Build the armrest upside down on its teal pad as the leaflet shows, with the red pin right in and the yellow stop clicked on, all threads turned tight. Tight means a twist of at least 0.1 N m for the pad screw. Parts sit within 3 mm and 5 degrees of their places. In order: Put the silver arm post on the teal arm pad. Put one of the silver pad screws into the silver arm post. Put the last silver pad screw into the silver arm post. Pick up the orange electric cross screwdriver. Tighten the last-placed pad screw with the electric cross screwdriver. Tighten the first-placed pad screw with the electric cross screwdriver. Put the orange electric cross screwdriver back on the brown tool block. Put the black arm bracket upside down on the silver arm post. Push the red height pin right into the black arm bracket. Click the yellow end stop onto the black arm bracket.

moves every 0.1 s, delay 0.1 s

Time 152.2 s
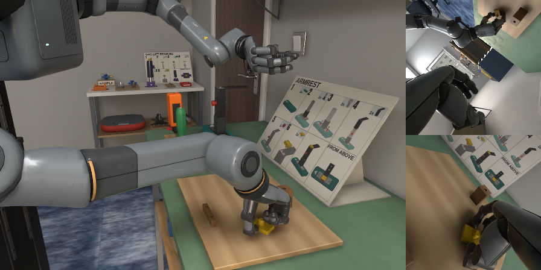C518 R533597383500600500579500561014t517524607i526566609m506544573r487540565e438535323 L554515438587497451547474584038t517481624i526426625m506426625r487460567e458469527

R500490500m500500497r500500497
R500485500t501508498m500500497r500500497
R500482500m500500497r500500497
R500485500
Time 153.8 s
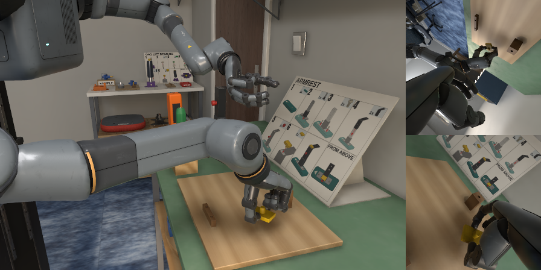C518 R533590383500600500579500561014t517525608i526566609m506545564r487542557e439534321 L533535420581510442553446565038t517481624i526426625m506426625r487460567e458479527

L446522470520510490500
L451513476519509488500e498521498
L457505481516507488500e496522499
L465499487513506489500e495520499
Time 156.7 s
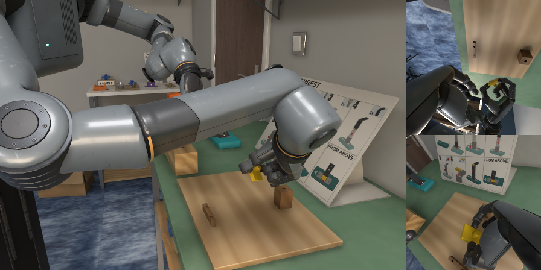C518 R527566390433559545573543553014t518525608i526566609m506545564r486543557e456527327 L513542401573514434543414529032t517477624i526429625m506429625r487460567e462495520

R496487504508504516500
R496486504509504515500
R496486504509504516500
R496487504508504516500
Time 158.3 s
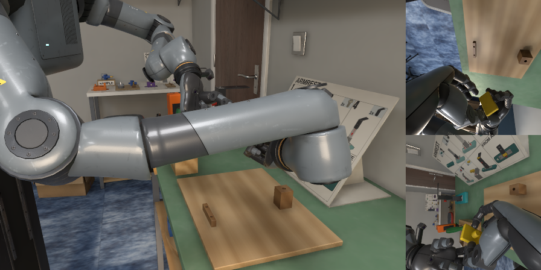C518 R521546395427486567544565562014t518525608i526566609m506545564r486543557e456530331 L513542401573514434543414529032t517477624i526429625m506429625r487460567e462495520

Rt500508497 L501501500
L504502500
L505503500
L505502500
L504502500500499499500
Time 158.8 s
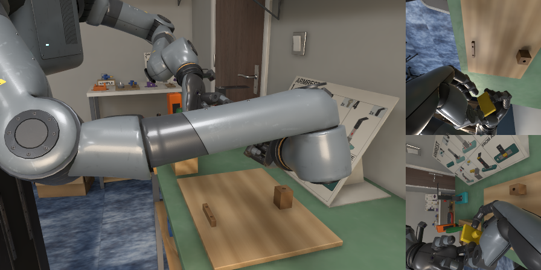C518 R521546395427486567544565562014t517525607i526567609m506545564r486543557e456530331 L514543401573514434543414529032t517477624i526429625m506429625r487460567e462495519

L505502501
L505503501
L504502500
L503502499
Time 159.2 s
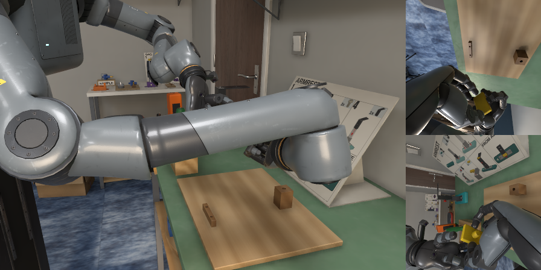C518 R521546395427486567544565562014t517525607i526567609m506545564r486543557e456530331 L516544401574514434542414529032t517477624i526429625m506429625r487460567e463496518

L504501499
L503501499
L502500498
L502500498
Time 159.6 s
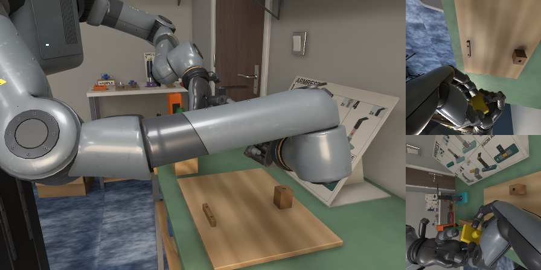C518 R521546395427486567544565562014t517525607i526567609m506545564r486543557e456530331 L518545401574514434542414529032t517477624i526429625m506429625r487460567e463496518

L502500498
L502501498
L502501498
L502500498
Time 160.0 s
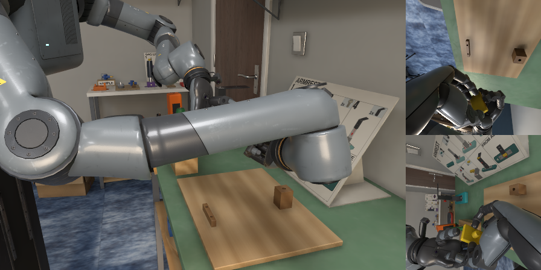C518 R521546395427486567544565562014t517525607i526567609m506545564r486543557e456530331 L519545400574514434542414529032t517477624i526429625m506429625r487460567e464496517

L502500498
L502500498i500499499
L502500498
R500500500 L499499500
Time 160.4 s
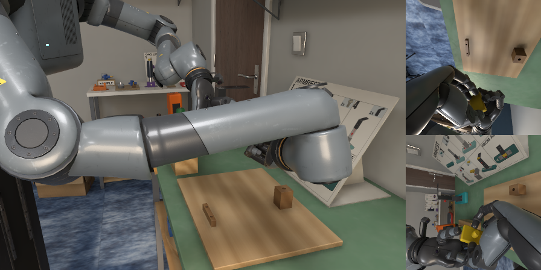C518 R521546395427486567544565562014t517525607i526567609m506545564r486543557e456530331 L520545399574514434542414529032t517478624i526429625m506429625r487460567e465496516

hold
L499500501
Rt502507498i499489495
hold
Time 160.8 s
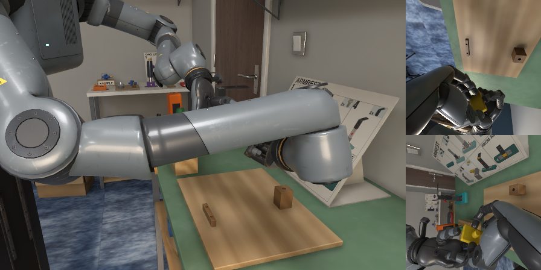C518 R521546395427486567544565562014t517525607i526566609m506545564r486543557e456530331 L519545400574514434542414529033t517478624i526428624m506429625r487460567e465496516

hold
Lt500505500i500495501m500495500
L499500501t500511500i501490501m500489500
Lt500512500i501489500m500488500
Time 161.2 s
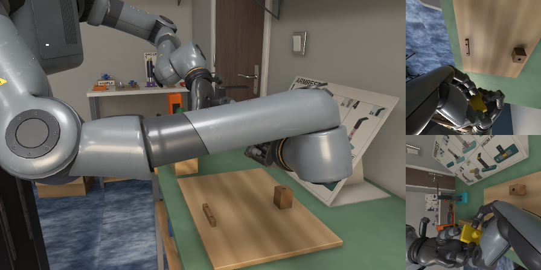C518 R521546395427486567544565562014t517525608i526566609m506545564r486543557e456530331 L519545400574514434542414529037t517480624i526426625m506427625r487460567e464496516

L499501500
hold
hold
L502501498
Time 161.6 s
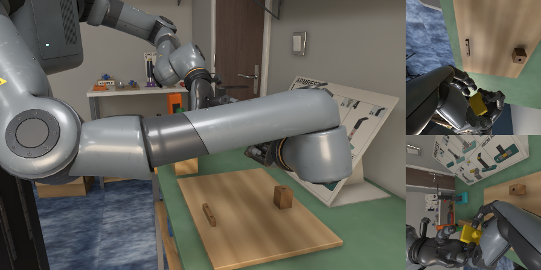C518 R521546395427486567544565562014t517525608i526566609m506545564r486543557e456530331 L519545400574514434542414529057t517490624i527417624m506417625r487460567e464496516

L504501496
L505501495
L506501495
hold
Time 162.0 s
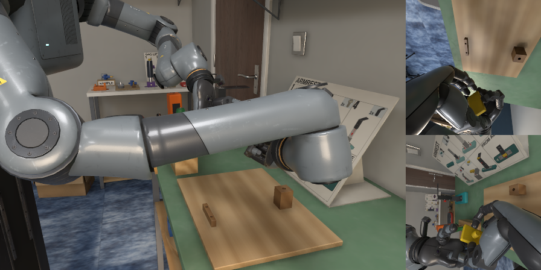C518 R521546395427486567544565562014t517525608i526566609m506545564r486543557e456530331 L521546398574514434542414529057t517490624i527417624m506416625r487460567e466497514

hold
L500499500
hold
Lt500496500i500503500m500503500
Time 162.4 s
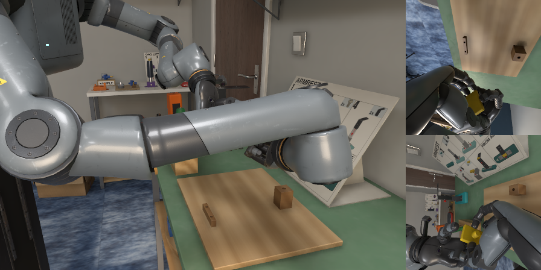C518 R521546395427486567544565562014t517525608i526566609m506545564r486543557e456530331 L522546398574514434542414529057t517490624i527417624m506416625r487460567e466496514

Lt500494500i499505500m500505500
Lm500505500
Lt500496500i500500501m500500499
Lt500496500i500499500m500499500
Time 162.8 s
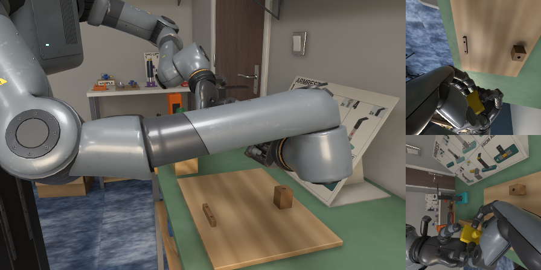C518 R521546395427486567544565562014t517525608i526566609m506545564r486543557e456530331 L521546397574514434542414529049t517485624i527420625m506420625r487460567e466497514

hold
Lt500496500
Lt500496500
Lt500496500
Lt500496500
Lt500496499i500503500m500503499
Lt501491498i500506500m500506499r500500497
Lt501486496i499509499m500509498
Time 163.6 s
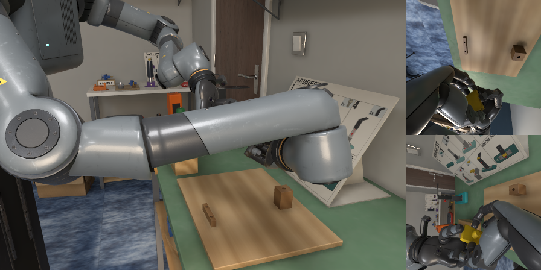C518 R521546395427486567544565562014t517525608i526566609m506545564r486543557e456530331 L522546398574514434542414529044t517479624i527419625m506418625r487460567e466496514

Lt501486497r500500497
Lt501486497i499509499r500500497
Li499508499r500500497
Lm500508499r500500497
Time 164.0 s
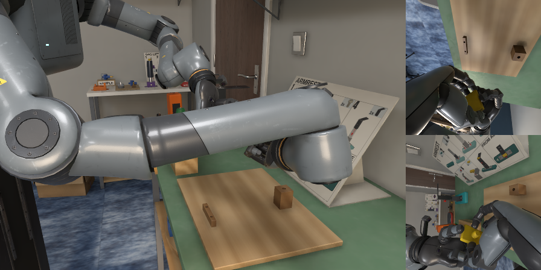C518 R521546395427486567544565562014t517525608i526566609m506545564r486543557e456530331 L522546397574514434542414529042t517479623i527420624m506420624r487460562e466496514

Lr500500497
hold
Lt502485497r500499497
hold
L499499501
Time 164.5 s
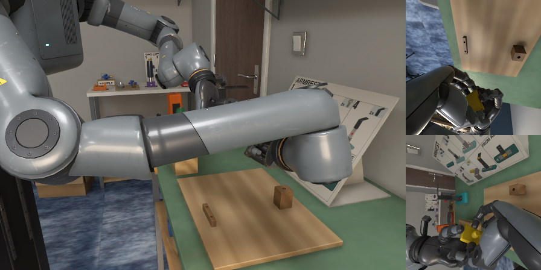C518 R521546395427486567544565562014t517525608i526566609m506545564r486543557e456530331 L522546397574514434542414529042t517479623i527420624m506420624r487459558e466496514

Lr500499499
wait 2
Rt501504499i500494498
Rt499500500i500499500
Rt500499500i500501500
Rt500498500i500502500
Rt500497500i500502500 L500500500
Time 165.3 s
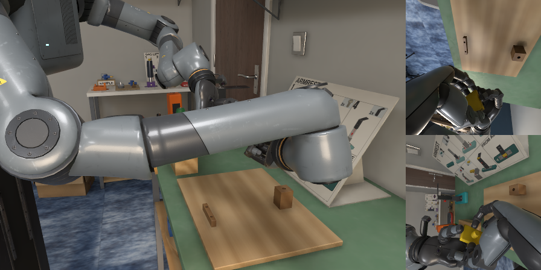C518 R521546395427486567544565562016t517523608i526568610m506545564r486543557e456530331 L521546398574514434542414529042t517479623i527420624m506420625r487458557e466496514

Rt500497500i500502499
Rt500492500i501508499m500499504r500499504
Ri501510500m500499507r500499505
Rm500498508r500499505
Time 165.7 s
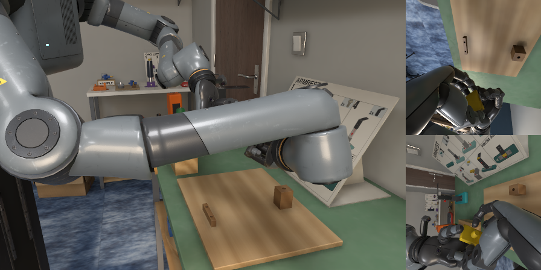C518 R521546395427486567544565562026t517516608i527575609m506544567r487542560e456530331 L522546398574514434542414529042t517479623i527420624m506420625r487458557e466496514

Rm500500506r500499505
Ri500501500m500500504r500499505
Rm500501503r500499504
hold
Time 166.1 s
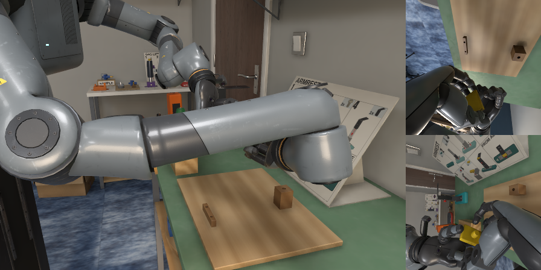C518 R521546395427486567544565562030t517514608i527579610m506543574r487541566e456530331 L521546398574514434542414529042t517479623i527420624m506420625r487458557e466496514

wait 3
R501500499
R503500497
R508501492
R513502487
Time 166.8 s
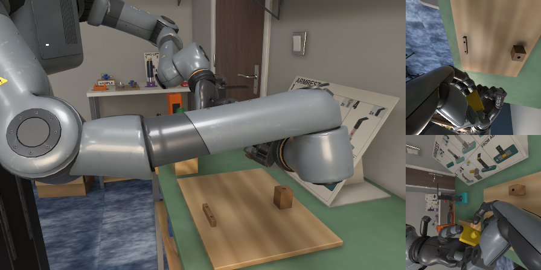C518 R522546394427486567544565562030t517514608i527579610m506544575r487540566e458529332 L521546398574514434542414529042t517479623i527420624m506420625r487458557e466496514

R515503486 L501497503499498502500
R513503488 L503492509498496504500
R508502493 L505484517498493507500
L508477525497490511500
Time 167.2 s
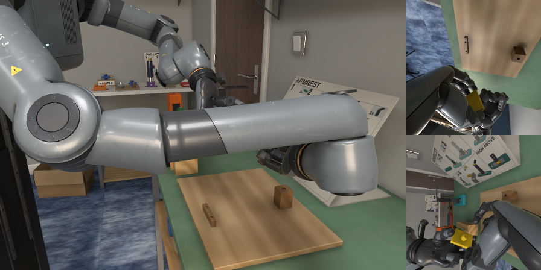C518 R528548389427486567544565562030t517514608i527579610m506544575r487540566e463525333 L522544400576516437544416533042t517479623i527420624m506420625r487458557e465493517

L509473530496488513500
L510473533496487513500
L510474534496486513500
L511476535496486514500
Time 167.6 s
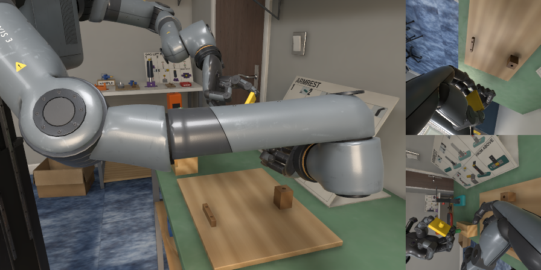C518 R528548389427486567544565562030t517514608i527579610m506544575r487540566e464525333 L526533414583527451551427546042t517479623i527420624m506420625r487458557e461480525

L510477536496487514500
L509479537496487513500
L508481538496487513500
R500499500 L508484540496487514500
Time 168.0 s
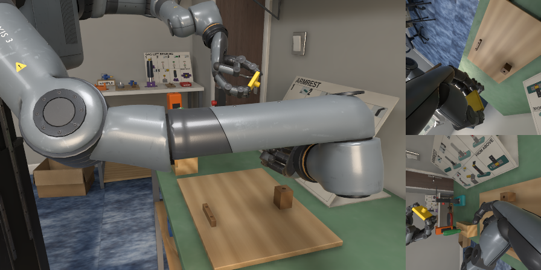C518 R529548389427486567544565562030t517514608i527579610m506544575r487540566e464525333 L530524430584541465553442561042t517479623i527420624m506420625r487458557e452468531

L507486541496486514500
L507488541496486513500
L505491541497487513500
L504494542496487514500
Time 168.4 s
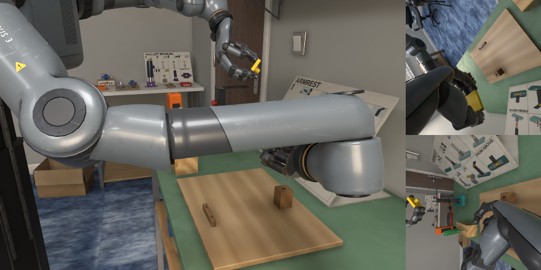C518 R529547389427486567544565562030t517514608i527579610m506544575r487540566e464525333 L532519449581555479549456575042t517479623i527420624m506420625r487458557e444462535

L503496543496487514500
L502498543496487514500
L501499543496487514500
L500502543496486514500
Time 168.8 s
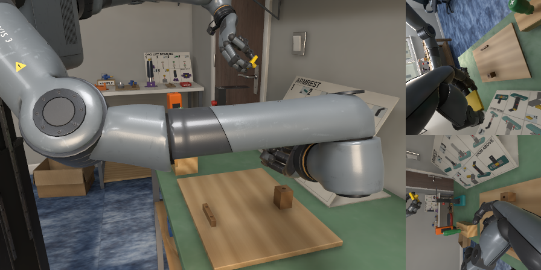C518 R529547389427486567544565562030t517514608i527579610m506544575r487540566e464525333 L532518467571570490541471586042t517479623i527420624m506420625r487458557e437460537

L499504543496486513500
L498506543497487513500e490495502
L496507542497487514500e493495501
L495508541496487514500
